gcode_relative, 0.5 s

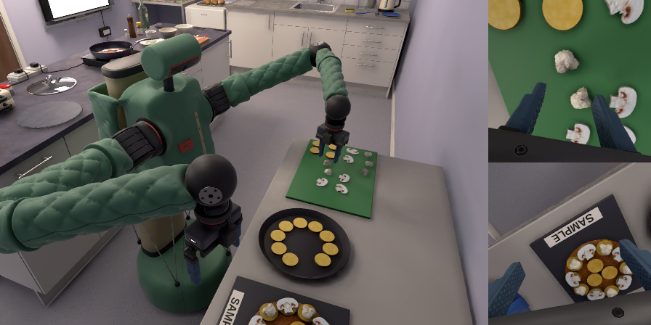R 643 -492 224, 0 0 -100, 8 100 0, 110. L 639 225 66, 0 0 -100, 99 -17 0, 54. Camera 921 -825 775, -44 69 -58, 84 54 1

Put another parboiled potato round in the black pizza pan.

T1 G91 G1 X-0.4 Y0.1 Z0.3
T2 G91 G1 X-12.7 Y76.5 Z-9.1 A0.0 B0.0 C-9.4 S54.3
